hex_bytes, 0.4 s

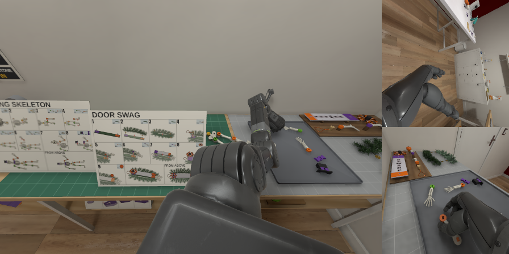R 489 524 607, 35 87 35, 71 -1 -70, 18, tips 15 24 124, 15 70 125, 6 44 74, -9 41 66, -21 39 59. L -595 453 -509, -93 6 35, 26 -57 78, 96, tips 15 12 123, 21 -106 124, 4 -106 125, -13 -107 122, -28 -104 102. Base. Head -69 41. Camera 556, 1 66 75, 100 -2 0

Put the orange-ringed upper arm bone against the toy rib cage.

7DB8058478198067F3E7980383E8008037B48028008008008008008008008008008008037FF800800800000800800800800800800800800800800800800800800800800800800800800
